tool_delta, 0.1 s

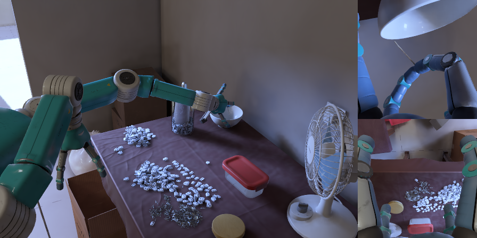R -253 561 710, 0 100 0, 31 0 95, 126, tips 0 -73 123, 72 0 123, 0 72 123, -72 0 123. L 209 725 1341, 56 46 69, -83 39 41, 0, tips 0 4 111, 86 0 116, 0 -6 111, -89 0 115. Camera 849, 0 51 86, 100 -1 0

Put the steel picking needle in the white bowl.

R500500500 L500500500t500498498i499500501m500504498r499500499
